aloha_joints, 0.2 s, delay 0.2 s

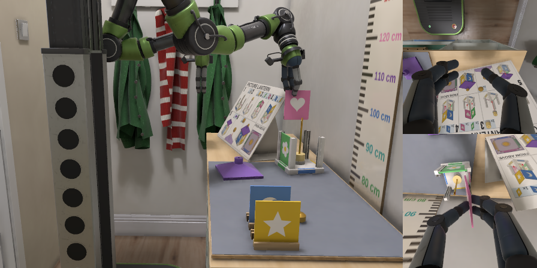R joints -36 28 78 -39 -109 -74, 578 55 272, 16 10 -98, -20 98 7, 0, tips 0 -7 145, 12 8 146, -12 8 146. L joints 4 -30 138 -40 -98 -108, 273 305 253, 1 0 -100, 9 100 0, 41, tips 0 30 145, 12 -28 147, -12 -28 146. Torso joints 769. Base. Camera 277 -1116 395, 0 97 -23, 100 1 1
[0.067, -0.522, 2.407, -0.696, -1.704, -1.889, 0.32, 0.000, 0.030, 0.145, 0.012, -0.028, 0.147, -0.012, -0.028, 0.146, -0.622, 0.490, 1.365, -0.680, -1.909, -1.295, 0.00, 0.000, -0.007, 0.145, 0.012, 0.008, 0.146, -0.012, 0.008, 0.146, 0.769, 0.000, 0.000, 0.000]

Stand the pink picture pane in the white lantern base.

[0.068, -0.522, 2.407, -0.695, -1.703, -1.890, 0.32, 0.000, 0.029, 0.145, 0.012, -0.029, 0.147, -0.012, -0.028, 0.146, -0.641, 0.503, 1.260, -0.658, -1.850, -1.199, 0.00, 0.000, 0.015, 0.132, 0.012, -0.012, 0.136, -0.012, -0.011, 0.136, 0.769, 0.000, 0.000, 0.000]
